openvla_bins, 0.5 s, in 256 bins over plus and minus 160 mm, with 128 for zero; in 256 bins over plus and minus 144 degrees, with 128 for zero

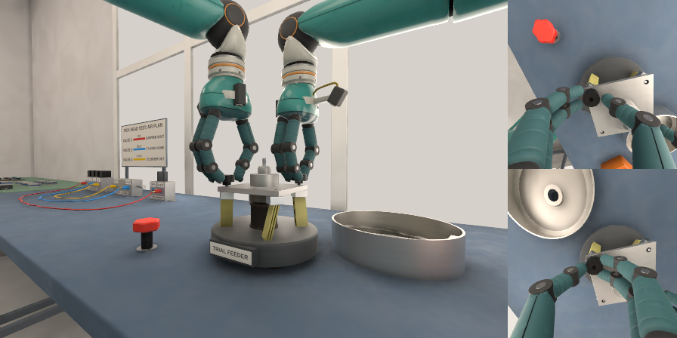R 78 5 396, 0 100 2, -69 2 -72, 15, tips 0 -16 145, 12 19 146, -12 15 146. L -43 5 369, 0 100 2, 76 -1 65, 26, tips 0 22 146, 12 -21 146, -12 -21 146. Base. Camera 144, 0 -100 -2

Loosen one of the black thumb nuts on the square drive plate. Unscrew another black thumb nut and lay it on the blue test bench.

126 128 129 128 73 127 3 128 120 130 128 136 131 128 133 130 128 130 127 128 183 129 34 128 125 128 128 131 128 128 132 128 128 128 128
